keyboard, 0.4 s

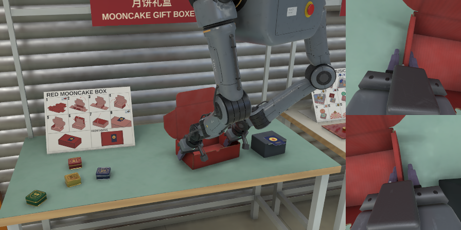R 263 745 1465, -21 81 54, 89 -7 45, 26. L 38 746 1350, -31 82 49, 89 7 45, 25. Base. Camera 775, 0 37 93, 100 1 0

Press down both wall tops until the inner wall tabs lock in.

R> a1 f6 x1 L> d1 f6 w1 x1
